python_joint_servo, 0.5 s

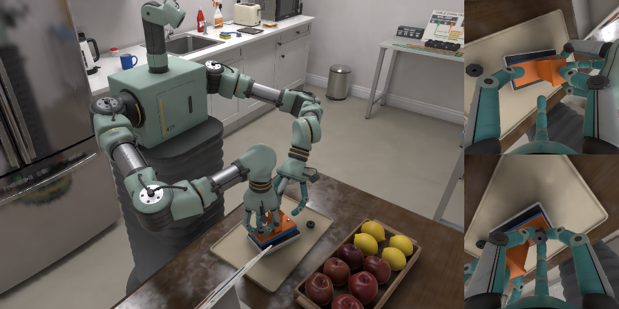R joints 77 22 -76 98 -145 123 18, 501 -70 78, 3 1 -100, -98 -22 -3, 20, tips 0 -21 146, 14 8 146, -15 8 145. L joints 73 32 -72 101 -116 80 -40, 518 13 108, 8 -57 -82, 11 -81 57, 64, tips 0 40 147, 35 -20 147, -34 -20 147. Torso joints 430. Base. Camera 910 -664 798, -55 63 -55, 76 65 -1
right.servo_j([1.353, 0.391, -1.330, 1.714, -2.524, 2.146, 0.317])
right.gripper.move(0.020)
right.move_thumb(0.000, -0.021, 0.146)
right.move_index(0.014, 0.008, 0.146)
right.move_middle(-0.015, 0.008, 0.145)
left.servo_j([1.281, 0.554, -1.256, 1.769, -2.019, 1.400, -0.700])
left.gripper.move(0.064)
left.move_thumb(0.000, 0.040, 0.147)
left.move_index(0.035, -0.020, 0.147)
left.move_middle(-0.034, -0.020, 0.147)
torso.move(0.430)
base.move(0.000, 0.000, 0.000)

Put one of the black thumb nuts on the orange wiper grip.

right.servo_j([1.334, 0.435, -1.320, 1.818, -2.566, 2.087, 0.393])
right.gripper.move(0.005)
right.move_thumb(0.000, -0.010, 0.141)
right.move_index(0.004, 0.000, 0.140)
right.move_middle(-0.005, 0.001, 0.140)
